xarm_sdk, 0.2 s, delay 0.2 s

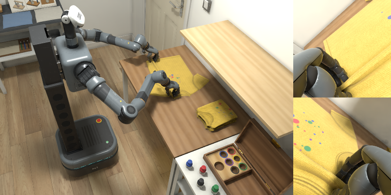R 607 -245 18, 0 0 -100, 99 -10 0, 18, tips 17 26 124, 25 61 125, 6 60 125, -14 58 121. L 638 129 17, 0 -1 -100, -99 10 0, 18, tips 17 -26 123, 25 -60 124, 6 -61 124, -14 -59 121. Base. Camera -90 -1329 1300, 29 63 -72, 92 -40 3
right.set_servo_cartesian([606.9, -245.1, 17.8, 179.8, 0.0, 84.3])
right.set_gripper_position(157)
right.move_thumb(16.6, 26.1, 124.1)
right.move_index(24.7, 60.8, 125.1)
right.move_middle(5.6, 59.9, 124.5)
right.move_ring(-13.5, 57.5, 121.3)
left.set_servo_cartesian([637.5, 129.2, 17.2, 179.9, -0.6, -95.9])
left.set_gripper_position(161)
left.move_thumb(16.8, -26.1, 123.4)
left.move_index(24.7, -60.5, 124.4)
left.move_middle(5.6, -61.1, 124.3)
left.move_ring(-13.6, -58.6, 121.2)
base.move(0.0, 0.0, 0.0)

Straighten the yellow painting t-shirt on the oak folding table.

right.set_servo_cartesian([606.7, -246.0, 12.5, 180.1, 0.2, 84.2])
right.set_gripper_position(0)
right.move_thumb(16.9, 36.7, 123.2)
right.move_index(23.4, 50.5, 124.4)
right.move_middle(5.6, 52.0, 124.6)
right.move_ring(-12.2, 47.9, 121.4)
left.set_servo_cartesian([638.1, 130.2, 12.0, 179.5, -0.5, -95.8])
left.set_gripper_position(0)
left.move_thumb(16.9, -34.1, 123.5)
left.move_index(23.6, -53.3, 124.9)
left.move_middle(5.6, -54.3, 124.4)
left.move_ring(-12.3, -49.5, 121.3)
